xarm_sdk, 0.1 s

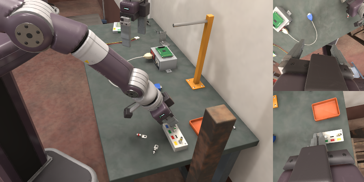R 559 199 46, 40 40 -82, 71 -70 0, 7. L 360 304 254, 0 0 -100, 0 -100 0, 94. Camera 703 -313 606, -37 67 -64, 88 48 0
right.set_servo_cartesian([558.5, 198.7, 46.4, 179.8, -34.8, 45.5])
right.set_gripper_position(64)
left.set_servo_cartesian([359.6, 304.2, 254.1, 179.9, 0.1, 0.0])
left.set_gripper_position(850)

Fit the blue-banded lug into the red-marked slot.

right.set_servo_cartesian([558.8, 198.5, 48.7, 179.8, -34.7, 45.5])
right.set_gripper_position(0)
left.set_servo_cartesian([359.7, 304.2, 254.0, 180.0, 0.1, 0.0])
